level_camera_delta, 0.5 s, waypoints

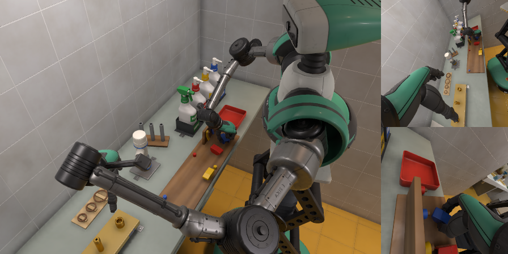R 147 967 981, 2 100 0, 91 -2 41, 23, tips 15 27 124, 24 65 125, 6 65 125, -10 41 60, -21 40 54. L -187 564 419, 0 100 0, 11 0 -99, 96, tips 15 12 123, 21 -106 124, 4 -106 125, -13 -107 122, -28 -104 102. Base. Camera 1823, -1 67 74, 100 2 0

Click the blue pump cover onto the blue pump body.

R499449509500551501486t502521493i499490497m500490496r499502496l500501497 L500500500500499500500 B500500500
